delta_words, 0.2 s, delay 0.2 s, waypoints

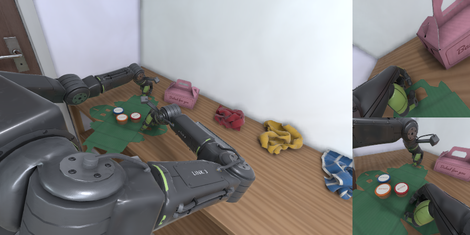R -85 525 597, -54 84 1, 7 3 100, 12, tips 15 27 125, 15 66 125, 7 44 74, -10 40 66, -22 39 59. L -105 545 883, 1 100 3, -28 3 -96, 4, tips 18 -33 106, 20 -60 108, 7 -44 69, -10 -40 61, -21 -39 56. Base. Camera 540, 8 61 79, 99 -12 0

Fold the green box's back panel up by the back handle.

R right 1 down 3 near 2 tipnear 1 close 1t500500499i499501500m499500500r500500500l500500500 L down 3 near 1 tipaway 0 close 4t500488494i501513493m500500497r500500497l501500498 B500500500
